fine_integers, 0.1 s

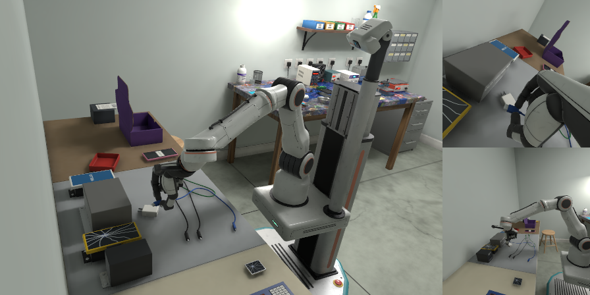R 655 113 67, 13 2 -99, 18 -98 0, 1, tips 25 51 154, 26 83 156, 9 64 89, -14 60 80, -31 60 72. Base. Camera 868 1001 727, -38 -82 -44, -92 38 8
65471,11281,6685,-31153,-2766,-2019,106,2452,5105,15393,2556,8289,15580,913,6394,8932,-1408,6014,7961,-3126,5959,7223,0,0,0

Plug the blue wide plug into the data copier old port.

68477,9868,5816,-31354,-1029,-2257,0,2644,6627,14641,2833,6787,14772,915,6339,8918,-1448,6017,7961,-3072,5958,7213,10,-1,-2
